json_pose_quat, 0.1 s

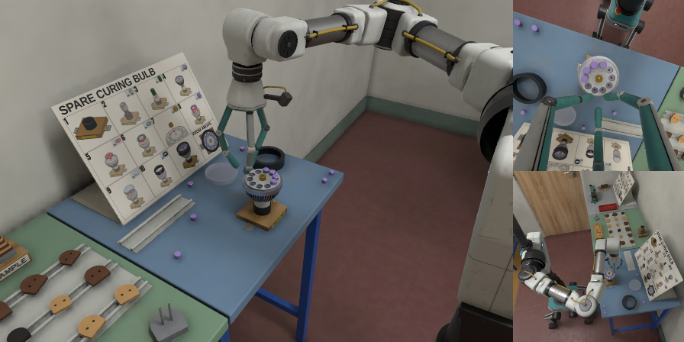R 538 -88 134, 1 6 -100, 23 97 6, 24, tips 0 -18 200, 16 9 200, -16 9 200. Base. Camera 100 528 644, 45 -69 -57, -83 -55 0
{"arm": {"position": [0.538, -0.088, 0.134], "rotation": [0.000, 0.115, 0.993, 0.029], "gripper": 0.024, "thumb": [0.000, -0.018, 0.200], "index": [0.016, 0.009, 0.200], "middle": [-0.016, 0.009, 0.200]}, "base": [0.000, 0.000, 0.000]}

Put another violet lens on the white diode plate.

{"arm": {"position": [0.572, -0.047, 0.106], "rotation": [0.002, 0.019, 1.000, 0.016], "thumb": [0.000, -0.019, 0.200]}}
